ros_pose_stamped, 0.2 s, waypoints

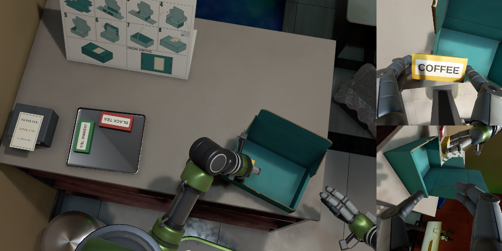R 421 -179 141, 44 86 -25, 5 25 97, 60, tips 0 -39 145, 12 38 146, -12 38 147. L 437 92 125, 28 -1 -96, -3 -100 0, 100, tips 0 58 146, 12 -58 147, -12 -58 147. Base. Camera 134 137 1365, 28 9 -96, 33 -94 0
right_pose: {position: {x: 0.4212, y: -0.1793, z: 0.1406}, orientation: {x: 0.158, y: 0.774, z: 0.591, w: 0.164}}
right_gripper: {position: 0.0598}
right_thumb: {thumb_x: 0.0000, thumb_y: -0.0392, thumb_z: 0.1453}
right_index: {index_x: 0.0115, index_y: 0.0375, index_z: 0.1463}
right_middle: {middle_x: -0.0115, middle_y: 0.0379, middle_z: 0.1467}
left_pose: {position: {x: 0.4375, y: 0.0918, z: 0.1252}, orientation: {x: 0.990, y: -0.017, z: 0.141, w: 0.004}}
left_gripper: {position: 0.0995}
left_thumb: {thumb_x: 0.0000, thumb_y: 0.0584, thumb_z: 0.1458}
left_index: {index_x: 0.0115, index_y: -0.0582, index_z: 0.1470}
left_middle: {middle_x: -0.0115, middle_y: -0.0583, middle_z: 0.1470}
base: {forward: 0.0000, left: 0.0000, turn_left: 0.000}

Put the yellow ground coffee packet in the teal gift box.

right_pose: {position: {x: 0.4212, y: -0.1793, z: 0.1406}, orientation: {x: 0.159, y: 0.773, z: 0.591, w: 0.164}}
right_gripper: {position: 0.0602}
right_thumb: {thumb_x: 0.0000, thumb_y: -0.0397, thumb_z: 0.1450}
right_index: {index_x: 0.0115, index_y: 0.0379, index_z: 0.1463}
right_middle: {middle_x: -0.0115, middle_y: 0.0383, middle_z: 0.1467}
left_pose: {position: {x: 0.4567, y: 0.0193, z: 0.1205}, orientation: {x: 0.988, y: -0.055, z: 0.141, w: 0.011}}
left_gripper: {position: 0.0846}
left_thumb: {thumb_x: 0.0000, thumb_y: 0.0503, thumb_z: 0.1467}
left_index: {index_x: 0.0115, index_y: -0.0510, index_z: 0.1479}
left_middle: {middle_x: -0.0115, middle_y: -0.0511, middle_z: 0.1479}
base: {forward: 0.0000, left: -0.0001, turn_left: 0.000}
